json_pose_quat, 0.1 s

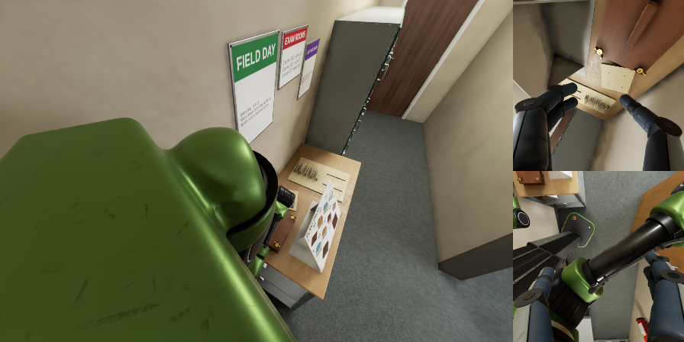R 236 -245 1627, 1 0 -100, 60 -80 1, 126, tips 0 -75 146, 12 74 147, -12 74 147. L 407 481 1055, 56 14 -82, -64 70 -31, 60, tips 0 39 145, 12 -38 147, -12 -37 146. Base. Head 66 46. Camera 66 73 1827, 28 64 -72, 91 -41 0
{"right": {"position": [0.236, -0.245, 1.627], "rotation": [0.003, 0.949, 0.314, 0.005], "gripper": 0.126, "thumb": [0.000, -0.075, 0.146], "index": [0.012, 0.074, 0.147], "middle": [-0.012, 0.074, 0.147]}, "left": {"position": [0.407, 0.481, 1.055], "rotation": [0.299, -0.382, 0.873, -0.048], "gripper": 0.060, "thumb": [0.000, 0.039, 0.145], "index": [0.012, -0.038, 0.147], "middle": [-0.012, -0.037, 0.146]}, "base": [0.000, 0.000, 0.000], "head": [1.152, 0.801]}

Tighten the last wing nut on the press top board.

{"done": true}
